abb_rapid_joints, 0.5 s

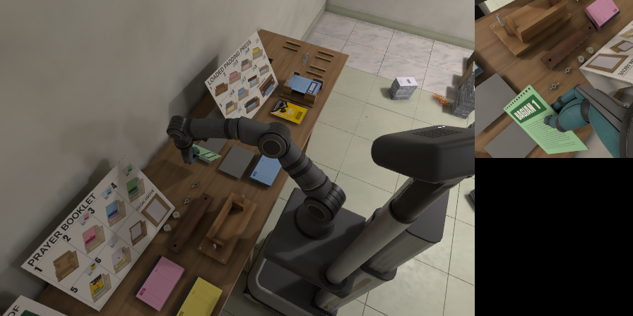R joints 11 45 29 63 -27 79 -75, 556 -8 143, 3 -70 -72, -2 72 -70, 0, tips 13 34 104, 17 44 105, 4 44 105. Torso joints 503. Base. Camera 101 516 1097, 27 -50 -82, -88 -47 0
MoveAbsJ [10.8,44.5,28.6,63.0,-27.5,78.6,-75.4], vmax, fine, tool0;
g_MoveTo 0.0;
Set_thumb [12.7,34.0,104.1];
Set_index [17.3,44.2,105.2];
Set_middle [3.8,44.4,105.0];
Set_torso [503.3];
Set_base [0.0,0.0,0.0];

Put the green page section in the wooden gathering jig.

MoveAbsJ [32.1,21.3,29.6,93.3,-19.1,68.8,-89.1], vmax, fine, tool0;
Set_thumb [13.5,43.9,100.3];
Set_index [16.9,38.2,102.9];
Set_middle [4.0,41.0,103.3];
